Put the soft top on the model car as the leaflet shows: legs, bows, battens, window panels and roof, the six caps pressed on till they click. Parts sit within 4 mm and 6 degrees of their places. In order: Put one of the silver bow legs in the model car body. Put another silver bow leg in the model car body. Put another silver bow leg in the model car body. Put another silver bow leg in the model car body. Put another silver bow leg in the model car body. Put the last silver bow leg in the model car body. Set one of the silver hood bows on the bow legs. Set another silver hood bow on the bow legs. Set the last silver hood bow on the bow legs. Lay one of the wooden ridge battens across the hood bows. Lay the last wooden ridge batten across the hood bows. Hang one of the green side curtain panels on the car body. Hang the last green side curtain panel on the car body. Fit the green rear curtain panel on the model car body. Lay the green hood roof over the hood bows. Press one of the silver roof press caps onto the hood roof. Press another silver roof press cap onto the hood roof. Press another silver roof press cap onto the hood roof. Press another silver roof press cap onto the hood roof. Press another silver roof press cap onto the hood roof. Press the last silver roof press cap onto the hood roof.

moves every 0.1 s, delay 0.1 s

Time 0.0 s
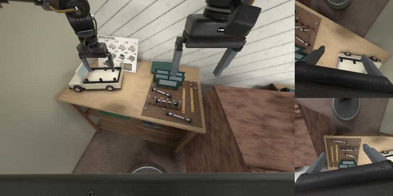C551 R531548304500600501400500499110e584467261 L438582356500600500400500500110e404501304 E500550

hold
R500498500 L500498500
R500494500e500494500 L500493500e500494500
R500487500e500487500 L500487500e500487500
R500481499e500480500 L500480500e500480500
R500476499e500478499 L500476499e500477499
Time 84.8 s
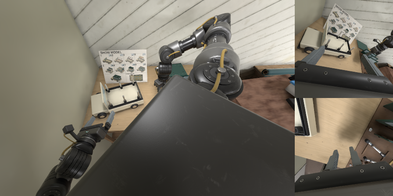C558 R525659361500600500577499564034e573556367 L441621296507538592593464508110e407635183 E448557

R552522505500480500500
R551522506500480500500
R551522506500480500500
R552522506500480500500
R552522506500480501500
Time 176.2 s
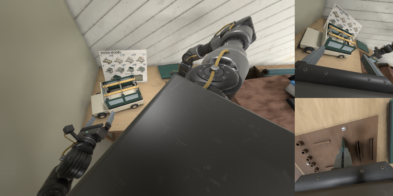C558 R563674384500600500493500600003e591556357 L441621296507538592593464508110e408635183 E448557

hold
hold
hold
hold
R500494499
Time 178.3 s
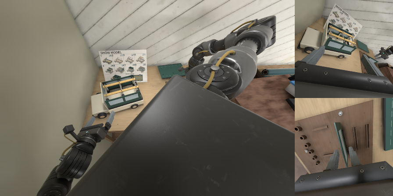C558 R578665385500600500492500600030e601552348 L441621296507538592593464508110e408635183 E448557

R505518499
R503519500500500501500
R501516500
R500510500
R500505499
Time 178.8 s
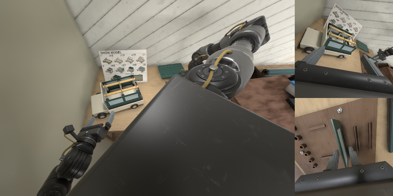C558 R579673385500600500492500600030e598554351 L441621296507538592593464508110e408635183 E448557

hold
hold
R500500500500500500470
hold
hold
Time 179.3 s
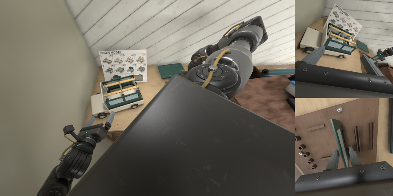C558 R579674385500600500492500600030e597554352 L441621296507538592593464508110e408635183 E448557

hold
hold
hold
hold
hold
R499487500
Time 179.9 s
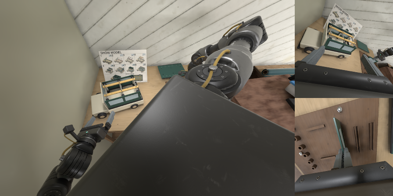C558 R579674385500600500492500600003e597554352 L441621296507538592593464508110e408635183 E448557

R499474500500501500500
R495463499501502500500
R489461498501504500500
R476468498500509500500
R463479498500514500500
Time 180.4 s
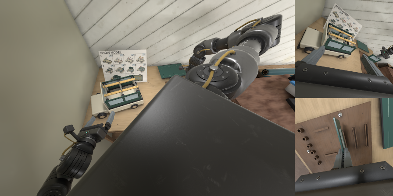C558 R576660385499600501497499600003e603551346 L441621296507538592593464508110e408635183 E448557

R451489499500517500500
R446492498500518500500
R445493497500519500500
R445493496500520500500
R446493496500520500500
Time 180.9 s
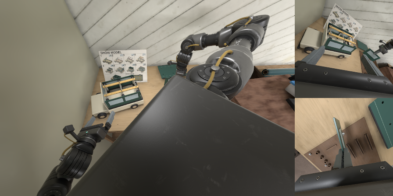C558 R552654383500600501527499596003e596552352 L441621296507538592593464508110e408635183 E448557

R446493497501519499500
R446493497501519499500
R446493497500520500500
R446493497500520500500
R447493497500520500500
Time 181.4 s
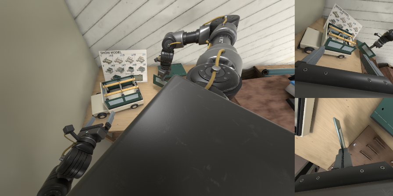C558 R525651382501600502558498581003e579556365 L441621296507538592593464508110e408635183 E448557

R447493496501519499500e451501520
R447493496501519499500e450500517
R445492497501520500500e446499515
R446493497500520500500e446493512
R448494497500519500500e444487510
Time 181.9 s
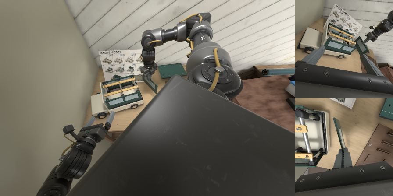C558 R497647380502600502582497557003e554557374 L442621296507538592593464508110e408635183 E448557

R452496497501517500500e448485506
R463499497501514500500e459491503
R475502498500510500500
R488503499500505500500
hold
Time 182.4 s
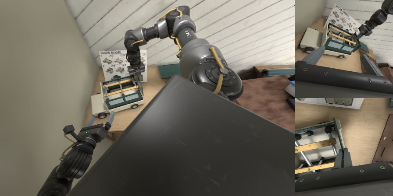C558 R478647379504600502594496535003e532553377 L442622296507538592593464508110e409636183 E448557

hold
hold
hold
R497504499499501500500
R494509498
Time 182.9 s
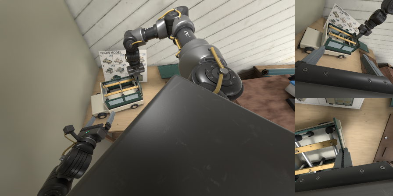C558 R478647379503600502594496535003e530553377 L441622296507538592593464508110e409636183 E448557

R495513499
R498514500
R501513500
R501513499
R501510500
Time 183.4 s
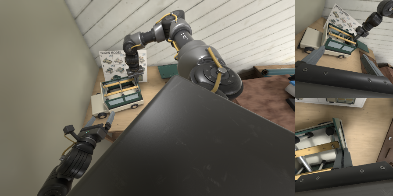C558 R476653379503600502594496534004e528556377 L441622296507537592593464508110e409636183 E448557

hold
hold
hold
hold
R501502501
R501496500
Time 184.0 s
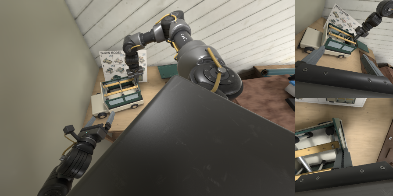C558 R476653380503600502594496534003e527557377 L441622296507537592593464508110e409636183 E448557

R501489500
R500483500
R500483499
R500487499
R500493499
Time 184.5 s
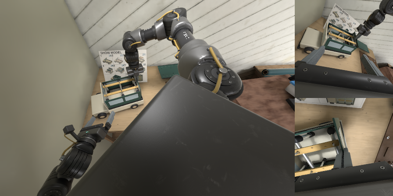C558 R476648379503600501594497534003e529554376 L441621296507538592593464508110e408636183 E448557

hold
hold
hold
hold
hold
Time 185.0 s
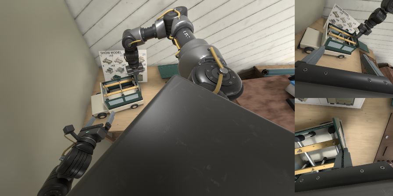C558 R476646379503600501594497534003e529553376 L441622296507538592593464508110e409636182 E448557

hold
hold
hold
R500487499e499485500 Le500501500
R500473499e500475499
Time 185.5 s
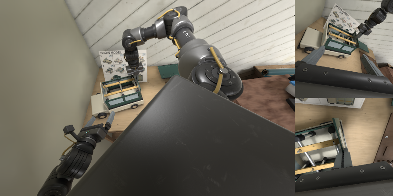C558 R476646379503600501594497534003e529553376 L441622296507538592593464508110e409636183 E448557

R499457499e502461498
R500450499e502457496
R499446500e504459495
R501454499499500499500e504475496
R503477498496500498500e501491498
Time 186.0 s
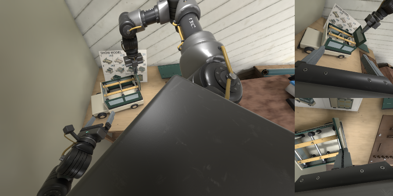C558 R476626379503600501594497534003e531536375 L442621296507538592593464508110e409636183 E448557

R505502498494500498500e500505501
R505528499495500498500e496517503
R503544500496500498500e494523504
R502552499e490527503
R502550499498500500500e492527502
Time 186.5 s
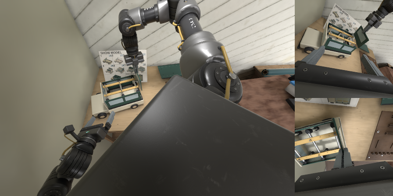C558 R478629378506600494594496534003e529539376 L441622296507538592593464508110e409636183 E448557

R501539499e494522501
R501526499500500500500e496515501
R501512499e497506500
hold
R500500500
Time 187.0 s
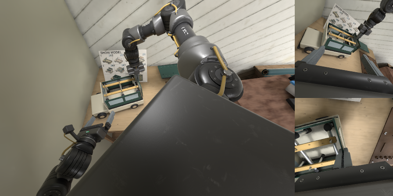C558 R478647378507599492594496534003e526548376 L441621296507538592593464508110e408635183 E448557

hold
hold
hold
R497504499
R494509498499500500500
R495513498
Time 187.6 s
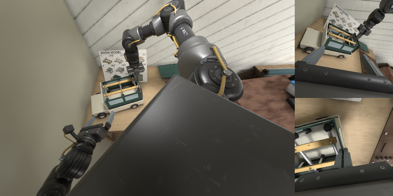C558 R478648378507599492594496534003e526548376 L441621296507538592593464508110e408635183 E448557

R498514500
R500514500
R500512500
R500508499
hold
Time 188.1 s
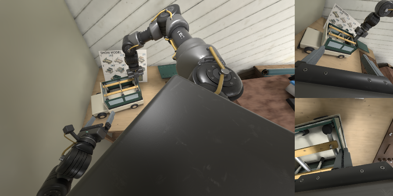C558 R477655377507599491594496534003e523552376 L441621296507538592593464508110e408635183 E448557

hold
R500500500
hold
R500500500499500500511 L502501505500500498460
L506503514501501493460
R500493500500500500500 L512506526501503488460
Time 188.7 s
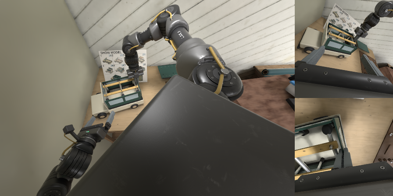C558 R477655377507599492594496534003e523553376 L442621296507538592593463508110e408636184 E448557

R500480501 L516508536500504484460
R503468503502503502500 L519509541500504482472
R509464504504506504500 L520510541499505481500
R515471507506510507500 L521510540498506481500
R519485510508513508500 L520509539497506481500
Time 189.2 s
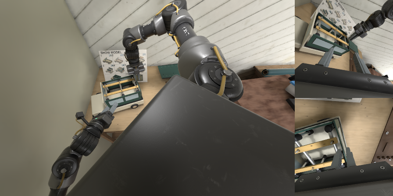C558 R479644378504600494595498530014e530547376 L450626313522533592580440502060e411635197 E448557

R521500512509514509540 L518510539497507481500
R521507513510515509540 L516511539495508482500
R521510512510515510540 L514510536494508483500
R521512512510515510540 L512509534493509484500
R522512512510515510540 L508507530492510485500
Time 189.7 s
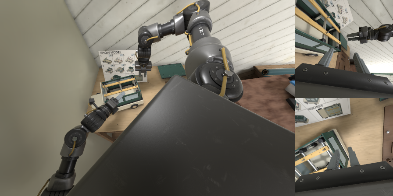C558 R488643384489599511599511507033e551549375 L458630333544529585556417499060e413630215 E448557

R522511512511515509540 L504504528490511486500
R522511513511515509540 L499501524489511487500
R522512513510515510500 L494497520488512489500
R522512513510515510500 L489490514488513490500
R523511512511514510500 L486482509488514491500
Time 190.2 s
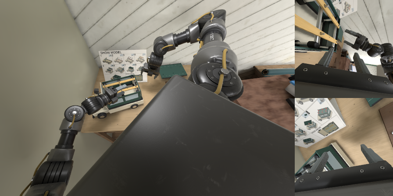C558 R499649391478592533595528484102e569555369 L460632347565529570535407506060e412616236 E448557

R523511512511514510500 L484473502489514492500
R524511512510515510500 L483464495491515492500
R523510512510515510500 L483456488494515491500e492435530
R524510512511515510500 L484450483497515491500e489441519
R524510513511514510500 L488456482499513492500e487458508
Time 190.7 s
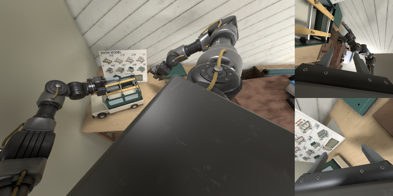C558 R511655397475580555582548467102e580558364 L452617347585527546523404514060e407586255 E448557

R524510512511514510500 L493468485501510494500e489475502
R524510512511514510500e498515500 L497481490501506496500e494488500
R524510512511515509500e494519501 L499491495e498495500
R525511513511515509500e490523502
R524510512511515510500
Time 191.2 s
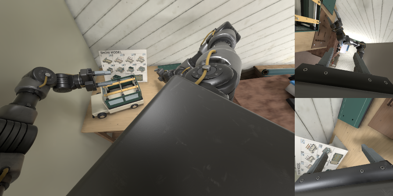C558 R524660404480564574562567459102e581564363 L449603341592519533516402512060e402573257 E448557

R524510512511514510500
R524509511511514510500e486530500
R524510511511515510500e487532498
R525510511511516510500
R525510511511515510500
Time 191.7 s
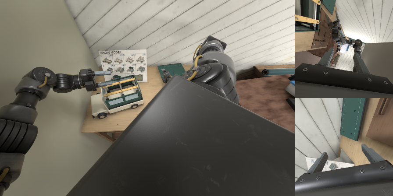C558 R537665410492547588539583459102e575577363 L449603341592519533516402511060e402573257 E448557

R525510511511515510500
R524512511510515509500
R523513510510515509500
R520513509509513508500
R515511506506509506500
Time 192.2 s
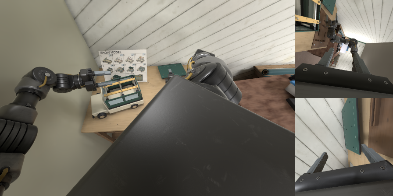C558 R550671415509531595514594468102e569592360 L449603341592519533516402511060e402573257 E448557

R509507504504506503500
hold
hold
hold
hold
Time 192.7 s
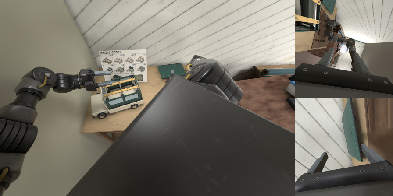C558 R554674417517525595506596474102e568597358 L449603341592519533516402511060e402573257 E448557

R501504506
R503509514500500501500
R505513521
R505514523
R505513523499501500500
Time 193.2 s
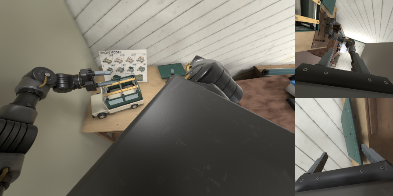C558 R555678423517525595505596474102e568598357 L449603341592519533516402511060e402573257 E448557

R504510522
R504507521 L500500499
R503506520
R503505518
R503504514
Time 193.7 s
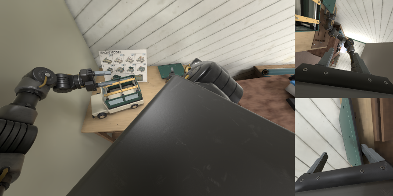C558 R557683434517525595505596474102e567601355 L449603341592519533516402511060e402573257 E448557

hold
R500500502
hold
R500499500500500500460
R500500500500500500460
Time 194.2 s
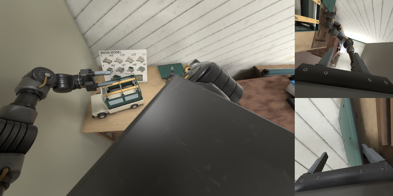C558 R558683437517525595505596473102e566603355 L449603341592519533516402511060e402573257 E448557

R500500500500500500460
R500500499500500500460
R500499499500500500460
R500499499500500500460
R500499500500500500460
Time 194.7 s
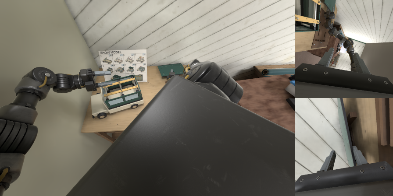C558 R558683437517526595505596473044e566603355 L449603341592519533516402511060e402573257 E448557

R500499500500500500463
hold
hold
hold
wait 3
R500487499
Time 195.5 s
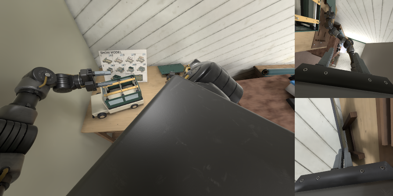C558 R558683437517526595505596473005e566603355 L449603341592519533516402511060e402573257 E448557

R499473499500499500500
R497456497501497500500e518459515
R494449492501494500500
R489447486502488500500
R485452480503484501500
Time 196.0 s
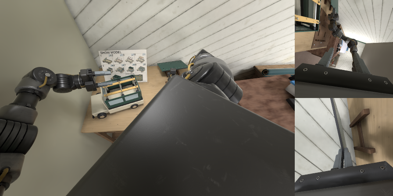C558 R557669435513526595506596473005e573588359 L449603341592519533516402511060e402573257 E448557

R483456476504481501500
R483460475504481501500
R482462475504480501500
R481465474504481502500
R482471474504481502500
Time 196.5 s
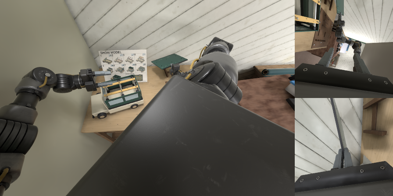C558 R548648424483523596512597479005e582574359 L449603341593519533516402511060e402573257 E448557

R482477473504481502500
R482481473503480502500
R481484473503480502500e511491494
R482486473503480503500e512492493
R482488471502480503500e510493494
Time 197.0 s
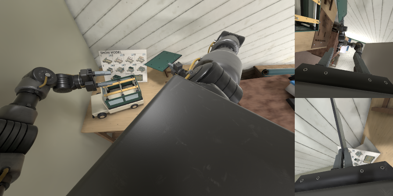C558 R539637411451518585514598488005e588567357 L449603341592519533516402511060e402573257 E448557

R482487471502480503500e507493496
R482487471502481503500
R482487471502481503500
R483487471502480503500
R483488470501480503500
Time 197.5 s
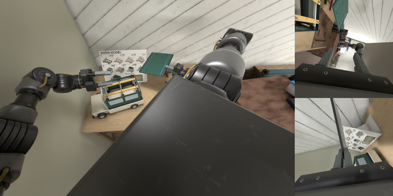C558 R530631397425513565513599495005e591563356 L449603341592519533516402511060e402573257 E448557

R483489470501480503500
R483488470501480503500
R484488470501480504500
R484488469500481504500
R485489469500481503500
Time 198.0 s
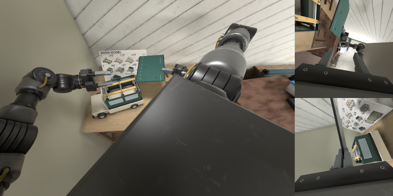C558 R522626382407509535510600500005e591559356 L449603341592519533516402511060e402573257 E448557

R485488469500480503500
R486488469500480504500
R486489469499480504500
R486489470499481503500
R487489471499481503500
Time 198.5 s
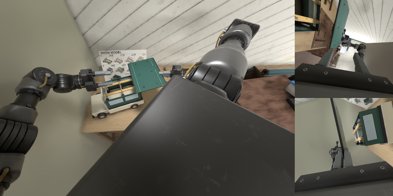C558 R515621367400504502505600501005e591556357 L449603341592519533516402511060e402573257 E448557

R488489472499482503500
R491491478499486503500
R494493485499491502500
R497496492500495501500
hold
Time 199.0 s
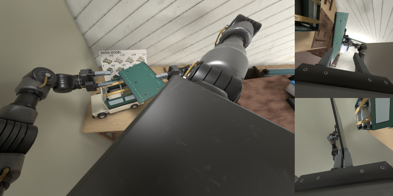C558 R510617355403501475501600500005e591554357 L449603341592519533516402511060e402573257 E448557

hold
R500499499
hold
R500499499499500501500 L502503500501500499484
L505509501503501497500e503508498
R500500499500500501500 L510517503505501494500
L513522504506501492500e513518503
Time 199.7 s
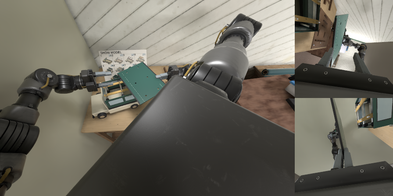C558 R509616354404501474501600500005e591553357 L450604341593516533514401510057e403574257 E448557

L514524505506500491500e518521503
R500499500 L514523504506500491500e521522504
L516518504505501493500e521519504
L518512505e517513503
L520506506501500499500e511508501
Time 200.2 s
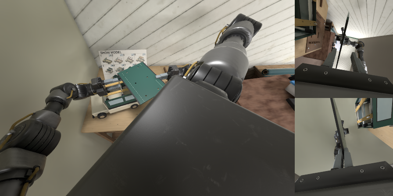C558 R509616354404501474501600500005e591553357 L457615344595500532500400500044e412584259 E448557

L521503507e507507500
L520501507e506505501
L517501506e507504502
L511500504e505502501
L505500502
